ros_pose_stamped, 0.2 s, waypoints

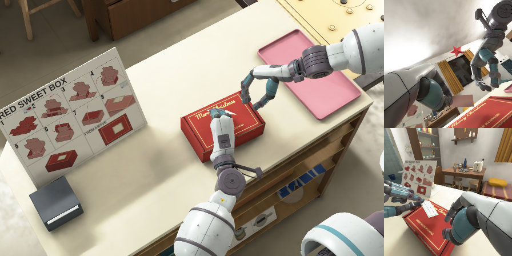R 676 -51 129, -15 53 -84, 96 28 1, 17, tips 22 40 152, 30 77 154, 6 78 154. L 682 85 160, 79 -31 -52, -49 19 -85, 0, tips 22 -50 153, 25 -65 155, 8 -56 78. Base. Camera -32 662 1627, 42 -29 -86, -55 -84 1
right_pose: {position: {x: 0.6762, y: -0.0508, z: 0.1289}, orientation: {x: -0.574, y: -0.767, z: -0.175, w: 0.226}}
right_gripper: {position: 0.0173}
right_thumb: {thumb_x: 0.0221, thumb_y: 0.0398, thumb_z: 0.1522}
right_index: {index_x: 0.0296, index_y: 0.0770, index_z: 0.1536}
right_middle: {middle_x: 0.0063, middle_y: 0.0782, middle_z: 0.1539}
left_pose: {position: {x: 0.6821, y: 0.0853, z: 0.1598}, orientation: {x: -0.492, y: 0.721, z: -0.402, w: 0.277}}
left_gripper: {position: 0.0000}
left_thumb: {thumb_x: 0.0216, thumb_y: -0.0503, thumb_z: 0.1525}
left_index: {index_x: 0.0249, index_y: -0.0652, index_z: 0.1549}
left_middle: {middle_x: 0.0084, middle_y: -0.0560, middle_z: 0.0783}
base: {forward: 0.0000, left: 0.0000, turn_left: 0.000}

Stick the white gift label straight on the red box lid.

right_pose: {position: {x: 0.6708, y: -0.0483, z: 0.1289}, orientation: {x: -0.578, y: -0.759, z: -0.182, w: 0.238}}
right_gripper: {position: 0.0064}
right_thumb: {thumb_x: 0.0216, thumb_y: 0.0443, thumb_z: 0.1506}
right_index: {index_x: 0.0296, index_y: 0.0747, index_z: 0.1525}
right_middle: {middle_x: 0.0063, middle_y: 0.0756, middle_z: 0.1532}
left_pose: {position: {x: 0.6806, y: 0.0713, z: 0.1438}, orientation: {x: -0.492, y: 0.729, z: -0.396, w: 0.264}}
left_thumb: {thumb_x: 0.0275, thumb_y: -0.0615, thumb_z: 0.1487}
left_index: {index_x: 0.0264, index_y: -0.0544, index_z: 0.1510}
left_middle: {middle_x: 0.0084, middle_y: -0.0557, middle_z: 0.0786}
base: {forward: 0.0001, left: 0.0001, turn_left: 0.000}
